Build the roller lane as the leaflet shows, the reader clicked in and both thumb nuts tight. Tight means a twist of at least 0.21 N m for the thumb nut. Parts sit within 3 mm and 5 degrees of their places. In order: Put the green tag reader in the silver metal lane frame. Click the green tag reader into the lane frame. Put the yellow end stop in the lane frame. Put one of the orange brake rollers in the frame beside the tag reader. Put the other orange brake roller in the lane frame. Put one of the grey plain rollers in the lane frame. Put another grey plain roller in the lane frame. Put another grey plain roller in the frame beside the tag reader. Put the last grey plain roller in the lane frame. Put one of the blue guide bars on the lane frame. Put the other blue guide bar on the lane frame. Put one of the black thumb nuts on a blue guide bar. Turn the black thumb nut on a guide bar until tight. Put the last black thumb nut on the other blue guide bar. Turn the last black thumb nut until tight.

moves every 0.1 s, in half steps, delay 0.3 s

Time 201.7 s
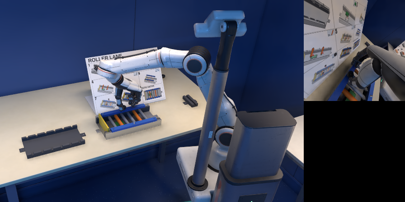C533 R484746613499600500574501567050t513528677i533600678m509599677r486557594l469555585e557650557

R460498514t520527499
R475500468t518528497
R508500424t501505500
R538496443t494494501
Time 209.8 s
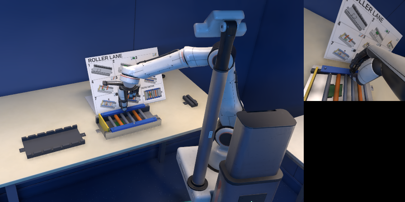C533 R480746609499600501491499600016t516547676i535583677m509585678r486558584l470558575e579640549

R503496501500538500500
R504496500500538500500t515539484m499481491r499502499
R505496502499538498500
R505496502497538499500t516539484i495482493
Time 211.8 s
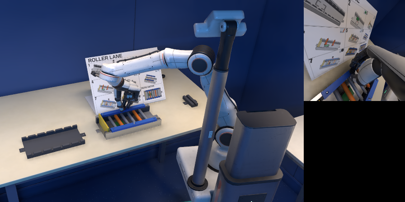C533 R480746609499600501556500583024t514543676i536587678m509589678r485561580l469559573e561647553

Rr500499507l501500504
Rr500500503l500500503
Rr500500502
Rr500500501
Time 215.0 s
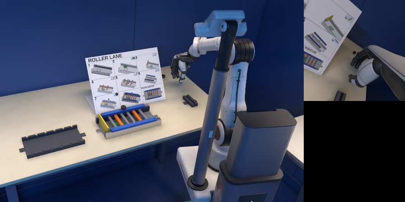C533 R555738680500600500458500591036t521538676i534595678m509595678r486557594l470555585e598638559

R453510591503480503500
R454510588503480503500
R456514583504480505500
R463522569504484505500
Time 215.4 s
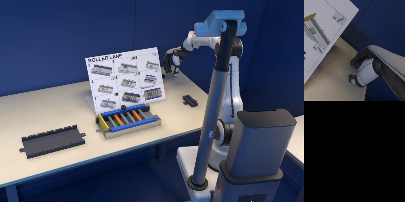C533 R545741703500600500442500582036t521538676i534595678m509595678r486557594l470555585e593646581

R476534544503490503500
R487538519
R494524507
hold
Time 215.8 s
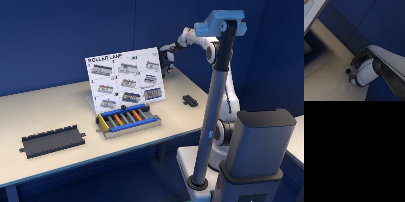C533 R537744719500600501432499574036t521538676i534595678m509595678r486557594l470555585e588659599

hold
hold
hold
hold
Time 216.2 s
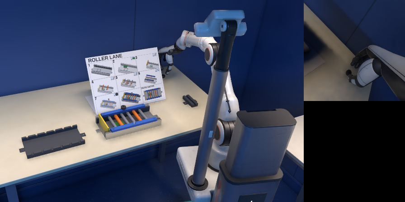C533 R535749722499600502431498573036t521538676i534595678m509595678r486557594l470555585e587662603

R500498496
hold
hold
R499498498
hold
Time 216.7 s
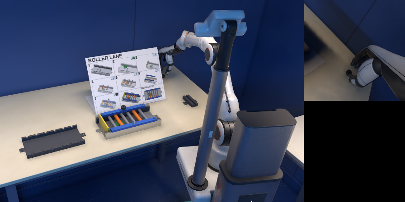C533 R535749722499600502431497573036t521538676i534595678m509595678r486557594l470555585e587662603

hold
R502506499
R502516499
R501524497
R501524497
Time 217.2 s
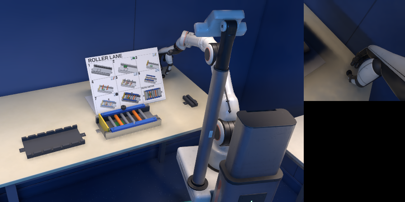C533 R535749722499600502431497573036t521538676i534595678m509595678r486557594l470555585e587662602

R501520497
R502520499
R502514499
hold
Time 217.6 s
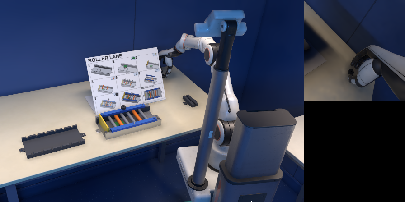C533 R535754722499600502431498573036t521538676i534595678m509595678r486557594l470555585e587663603

hold
hold
hold
Rt500503500i500497500m500496500
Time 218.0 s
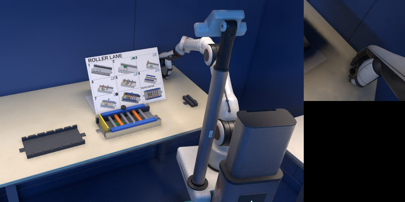C533 R535758722499600502431498573036t521538676i534595678m509595678r486557594l470555585e587664604

Rt500504500i500496500m500495500
Ri500496500m500495500
Rt500503500i499496500m500495500
Rt500503500i500496500m500495500
Rt500503500i500496500m500495500
Rt500503500i500496500m500495500
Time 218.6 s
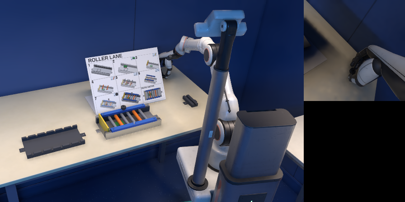C533 R535757722499600502431497573029t521541676i534591678m509591678r486557594l470555585e587664604

Rt500499500i500496500m500500499
Ri500496500
Rt500499500i500495500m500501499
Rt500506499i499499500m500496500r500500499l500500499
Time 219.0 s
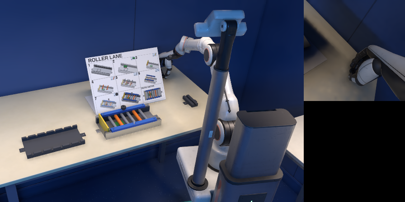C533 R535757722499600502431497573023t522543676i534587678m509587678r486557594l470555585e587664604

Rt501511498i499499499m500494499r500500496l501501497
Rt501509498m500496499l501501496
Rt501508498m499496498r500500496l501501496
Rt501509498i499496499m499495498r500500496l501501496
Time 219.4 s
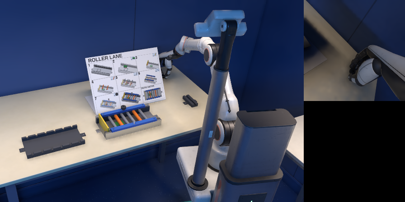C533 R534757722499600502431497573023t521541677i534583678m509587677r486557594l470555585e587664604

Rt501510498r500500496
Rr500501496l500501497
Ri499495498m500494498r500501496l500501497
R502492499r500501496l500501497
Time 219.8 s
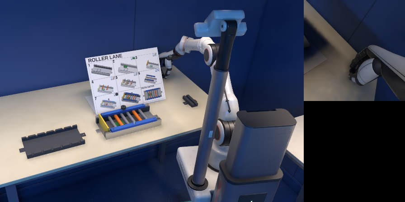C533 R535757722499600502431497573020t522544676i534585678m509585678r486557589l470556580e587664604

R501478497
R503452497t500510497r500501497l500501497
R508434488500498500500
R522438462r499502498
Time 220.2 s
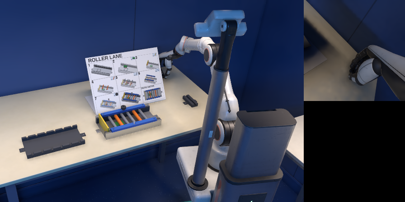C533 R535757722499600502431497573019t522544677i533584678m509585678r486558583l470558575e587664604

R536452438t501511497
R545468420498498501500r499502499
R550480410497496499500t501512497m500493497
R549488408t501514496i499494498
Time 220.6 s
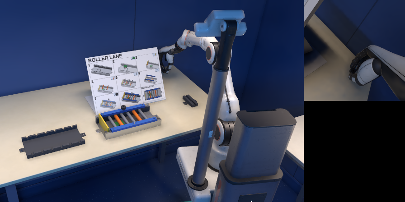C533 R537746718499600502431497572019t521544676i533584677m509585678r486559581l469559573e589658598

R549488408497496499500t501515496m500492497r500501499
R551488407
R550488405495496498500
R542488402495496498500
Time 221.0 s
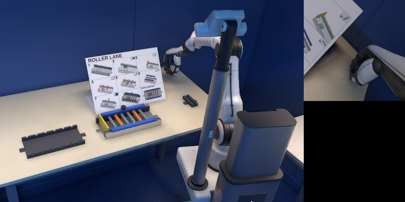C533 R546741700498600503430497571019t521544676i533584677m509585678r486560580l469559572e594646582

R530488401495496498500
R516488399495494498500
R500490397
R477490401497496499500
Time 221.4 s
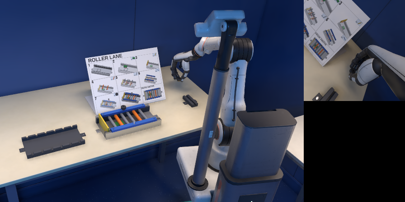C533 R557738679498600503428497569019t521544676i533584677m509585678r486561579l469559572e599639563

R460492406497494499500
R443494412
R432496421496496500500
R425496431496496500500
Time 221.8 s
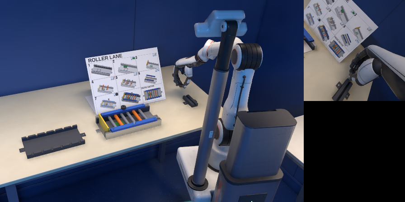C533 R556736657499600503426497567019t521544676i533584677m509585678r486561579l469559572e602636542

R421498432496496500500
R419498436498496501500
R419496436499496503500
R422496434499496503500
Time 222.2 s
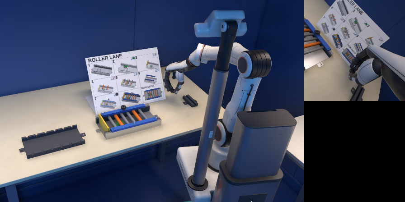C533 R542735640499600502424499565019t521544676i533584677m509585678r486561579l469559572e606637531

R422496430499496503500
R430496426499496503500
R434496422499496503500
R440498415499496503500
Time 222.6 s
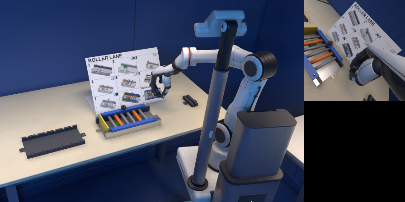C533 R524735625500600501423499563019t521544676i533584677m509585678r486561579l469559572e611637529

R447498412
R452496408499496503500t501514496m499491496
R458496407
R464500409497498503500
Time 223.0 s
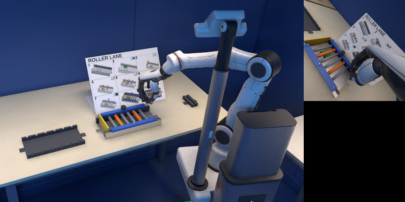C533 R509734609500600502421499561019t521544676i533584677m509585678r486561579l469559572e616638531

R469508420497496503500
R477524444
R489534470
R498522490
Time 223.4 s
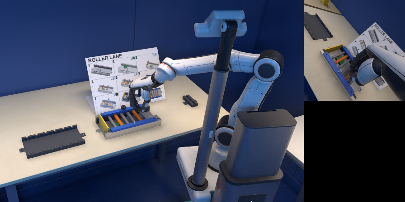C533 R499734588498600502420497560019t521544676i533584677m509584678r486561579l469559572e621638534

R501506497t500513497i499495499
Rt500512497i500496499m500492497
Rt500509498i500497499m500494497
hold
